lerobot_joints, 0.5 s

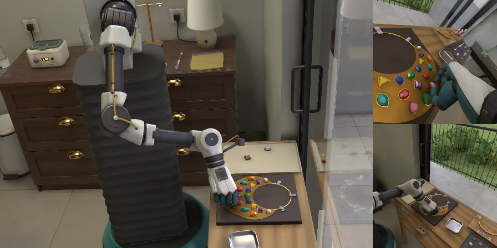R joints -19 43 90 4 -68 91, 291 -578 21, 0 0 -100, 22 -98 0, 7, tips 17 31 107, 18 62 108, 7 44 64, -10 41 58, -22 41 52. Torso joints 444. Base. Camera 147 -1714 1086, 3 84 -54, 99 -10 -10
{"j1.pos": -18.6, "j2.pos": 43.3, "j3.pos": 90.2, "j4.pos": 3.6, "j5.pos": -68.0, "j6.pos": 91.5, "grip.pos": 8, "thumb_x.pos": 17.4, "thumb_y.pos": 30.6, "thumb_z.pos": 106.8, "index_x.pos": 18.3, "index_y.pos": 61.6, "index_z.pos": 108.3, "middle_x.pos": 6.7, "middle_y.pos": 44.4, "middle_z.pos": 64.5, "ring_x.pos": -9.7, "ring_y.pos": 41.3, "ring_z.pos": 57.5, "little_x.pos": -22.0, "little_y.pos": 41.4, "little_z.pos": 52.0, "t1.pos": 443.5, "forward.pos": 0.0, "left.pos": 0.0, "turn_left.pos": 0.0}

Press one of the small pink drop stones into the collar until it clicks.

{"j1.pos": -28.3, "j2.pos": 49.7, "j3.pos": 96.1, "j4.pos": 1.6, "j5.pos": -60.0, "j6.pos": 98.2, "grip.pos": 7, "thumb_x.pos": 17.4, "thumb_y.pos": 31.7, "thumb_z.pos": 106.8, "index_x.pos": 17.3, "index_y.pos": 62.9, "index_z.pos": 108.3, "middle_x.pos": 6.7, "middle_y.pos": 43.7, "middle_z.pos": 70.9, "ring_x.pos": -9.7, "ring_y.pos": 39.7, "ring_z.pos": 62.4, "little_x.pos": -21.5, "little_y.pos": 40.5, "little_z.pos": 53.9, "t1.pos": 443.5, "forward.pos": -0.1, "left.pos": -0.1, "turn_left.pos": 0.0}
